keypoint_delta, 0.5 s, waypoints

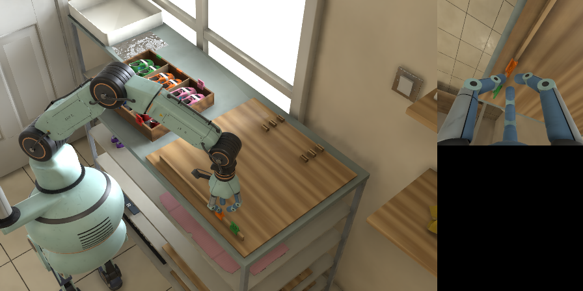R 28 1246 963, 0 100 0, 77 0 63, 18, tips 0 -17 146, 15 8 146, -15 8 146. Base. Camera 2144, 1 71 70, 100 -1 0

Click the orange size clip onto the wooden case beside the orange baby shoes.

R492528510503500503497500497t500500500i500500500m500500500 B500500500
